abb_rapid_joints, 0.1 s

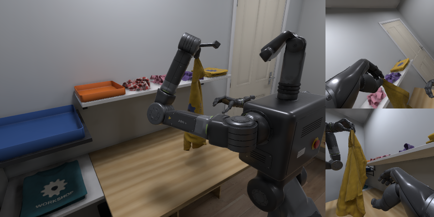R joints 31 59 -32 100 154 -43 -47, 452 -176 1070, -4 91 -41, 68 33 66, 55, tips 15 12 124, 21 82 125, 4 82 125, -13 82 121, -27 84 109. L joints 87 21 -16 114 64 -91 26, 414 62 1409, 49 -50 -71, -50 51 -70, 0, tips 14 -47 121, 22 -58 126, 5 -53 124, -12 -51 122, -27 -53 109. Torso joints 319. Base. Camera -305 694 1493, 81 -47 -35, -52 -85 -5
T_ROB_R: MoveAbsJ [30.6,59.3,-32.0,99.9,153.6,-43.4,-47.0], vmax, fine, tool0;
T_ROB_R: g_MoveTo 54.9;
T_ROB_R: Set_thumb [15.1,11.9,124.2];
T_ROB_R: Set_index [20.8,82.1,125.0];
T_ROB_R: Set_middle [3.7,81.6,125.1];
T_ROB_R: Set_ring [-12.7,82.3,121.4];
T_ROB_R: Set_little [-27.2,84.4,109.2];
T_ROB_L: MoveAbsJ [87.5,20.9,-16.2,114.0,63.9,-91.4,25.6], vmax, fine, tool0;
T_ROB_L: g_MoveTo 0.0;
T_ROB_L: Set_thumb [14.3,-47.0,121.4];
T_ROB_L: Set_index [21.5,-57.5,125.9];
T_ROB_L: Set_middle [4.7,-53.2,123.9];
T_ROB_L: Set_ring [-12.4,-51.0,121.7];
T_ROB_L: Set_little [-27.2,-52.6,109.2];
Set_torso [319.2];
Set_base [0.0,0.0,0.0];

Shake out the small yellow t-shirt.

T_ROB_R: MoveAbsJ [28.2,54.8,-30.7,98.5,152.0,-41.7,-41.2], vmax, fine, tool0;
T_ROB_R: g_MoveTo 55.3;
T_ROB_R: Set_thumb [15.3,11.7,124.2];
T_ROB_R: Set_index [20.7,82.1,125.0];
T_ROB_R: Set_middle [3.7,81.5,125.1];
T_ROB_R: Set_ring [-12.7,82.1,121.4];
T_ROB_R: Set_little [-27.2,85.0,109.2];
T_ROB_L: MoveAbsJ [87.6,20.8,-16.2,114.0,64.0,-91.4,25.6], vmax, fine, tool0;
T_ROB_L: Set_thumb [17.6,-59.0,116.1];
T_ROB_L: Set_index [20.2,-44.4,120.9];
T_ROB_L: Set_middle [4.8,-51.2,122.8];
T_ROB_L: Set_ring [-12.4,-50.9,121.7];
T_ROB_L: Set_little [-27.1,-52.6,109.2];
Set_base [0.0,0.2,0.0];
